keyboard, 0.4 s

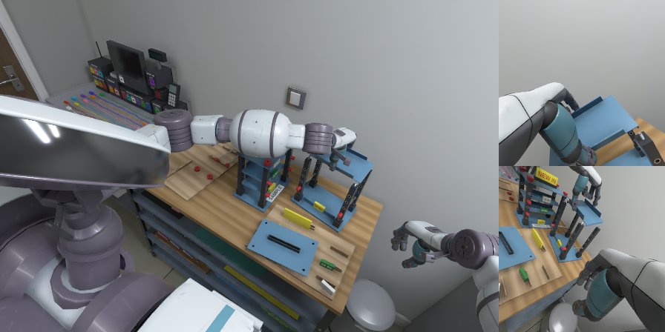R 492 694 401, -1 100 1, 4 -1 100, 33, tips 22 31 154, 33 84 155, 9 84 154. L 365 603 733, 26 93 27, -63 38 -68, 59, tips 21 -4 153, 21 -112 155, 9 -55 79. Base. Camera 890, 3 67 74, 100 -5 0

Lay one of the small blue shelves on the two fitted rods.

L> d2 f58 w1 k4 j4 x15
